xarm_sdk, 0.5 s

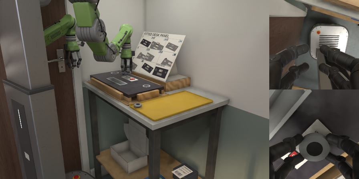R 504 -20 97, -1 -1 -100, 85 53 -1, 36, tips 19 -25 146, 18 27 146, -18 26 146, -18 -25 146. L 242 178 154, 0 0 -100, 0 -100 0, 16, tips 18 16 146, 18 -16 147, -18 -16 147, -18 16 147. Base. Camera -514 -1011 448, 70 64 -32, 67 -74 -1
right.set_servo_cartesian([503.8, -20.1, 96.6, -179.3, 0.4, 121.7])
right.set_gripper_position(245)
right.move_thumb(18.8, -25.1, 146.1)
right.move_index(18.4, 27.2, 146.3)
right.move_middle(-18.4, 26.4, 146.2)
right.move_ring(-18.4, -25.0, 146.4)
left.set_servo_cartesian([241.9, 178.3, 154.4, -179.9, 0.0, 0.0])
left.set_gripper_position(111)
left.move_thumb(18.4, 16.2, 146.2)
left.move_index(18.4, -16.2, 146.6)
left.move_middle(-18.4, -16.2, 146.6)
left.move_ring(-18.4, 16.2, 146.7)
base.move(0.0, 0.0, 0.0)

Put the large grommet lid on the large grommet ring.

right.set_servo_cartesian([533.0, 112.7, 93.4, -180.1, -0.1, 130.4])
right.set_gripper_position(147)
right.move_thumb(18.7, -10.7, 142.2)
right.move_index(18.4, 5.3, 139.3)
right.move_middle(-18.4, 5.7, 140.1)
right.move_ring(-18.4, -3.5, 139.4)
left.set_servo_cartesian([241.8, 178.8, 154.3, -179.9, 0.0, 0.0])
left.set_gripper_position(114)
left.move_index(18.4, -16.5, 146.7)
left.move_middle(-18.4, -16.5, 146.8)
left.move_ring(-18.4, 16.6, 146.8)
base.move(0.1, 0.1, 0.0)
